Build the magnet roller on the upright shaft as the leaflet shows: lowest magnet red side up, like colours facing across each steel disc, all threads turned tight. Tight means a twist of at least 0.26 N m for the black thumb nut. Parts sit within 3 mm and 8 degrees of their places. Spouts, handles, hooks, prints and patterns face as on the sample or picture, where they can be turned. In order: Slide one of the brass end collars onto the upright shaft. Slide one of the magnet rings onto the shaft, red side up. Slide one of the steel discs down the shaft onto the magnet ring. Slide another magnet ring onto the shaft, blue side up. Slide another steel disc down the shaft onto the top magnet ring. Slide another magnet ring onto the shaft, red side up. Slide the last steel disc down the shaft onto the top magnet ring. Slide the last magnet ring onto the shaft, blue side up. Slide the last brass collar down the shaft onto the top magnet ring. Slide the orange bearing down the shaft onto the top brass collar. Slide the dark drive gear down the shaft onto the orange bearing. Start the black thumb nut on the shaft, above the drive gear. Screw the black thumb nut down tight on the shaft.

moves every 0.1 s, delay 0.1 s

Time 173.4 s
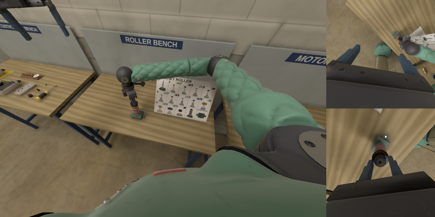C553 R449643374500600500563500422043e575580386 L396541364500600500595500531110e323505262 E482553

R501499499500445499500
R501498499500444500500e494488503
R501498499500444500500
R502499499500444500500
R502498499500445500500e494490502
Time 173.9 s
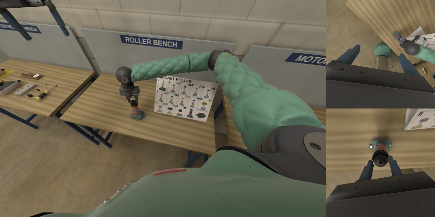C553 R449643374500600500599500512043e574573387 L396541364500600500595500531110e323505262 E482553

R502499499500444500500
R501498499500443500500
R501499499500444500500e494491502
R501498499500443500500
R502498500501443500500
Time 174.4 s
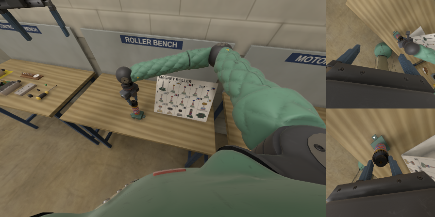C553 R449643373500600500541500591043e573567389 L396541364500600500595500531110e323505262 E482553

R502499499500444500500
R501498499500444500500e496490502
R501498499500444500500
R501498500500443500500
R502499499500444500500
